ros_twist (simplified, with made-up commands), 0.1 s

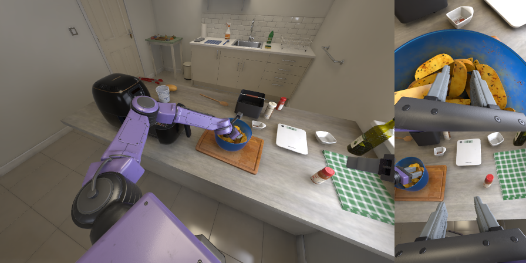R 481 -167 371, 60 24 -76, 37 -93 0, 50. L 676 195 82, 70 -19 -69, -39 -91 -15, 39. Base. Head 38 46. Camera 113 50 645, 54 43 -72, 62 -78 0

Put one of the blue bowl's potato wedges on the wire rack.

right_twist: {linear: {x: 0.000, y: 0.000, z: 0.000}, angular: {x: 0.00, y: 0.00, z: 0.00}}
right_gripper: {position: 0.050}
left_twist: {linear: {x: 0.004, y: -0.008, z: -0.016}, angular: {x: 0.00, y: 0.00, z: 0.00}}
left_gripper: {position: 0.039}
cmd_vel: {linear: {x: 0.000, y: 0.000}, angular: {z: 0.00}}
head: {pan: 0.00, tilt: 0.00}
